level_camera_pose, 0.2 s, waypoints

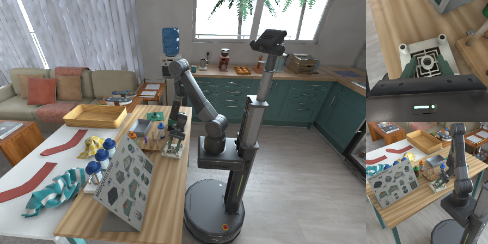R -69 842 950, -30 70 -65, -91 0 42, 50. Base. Camera 876, 0 55 84, 100 0 0
R483711487470570435409500542050 B500500500

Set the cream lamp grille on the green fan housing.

R483711487470570436409500542050
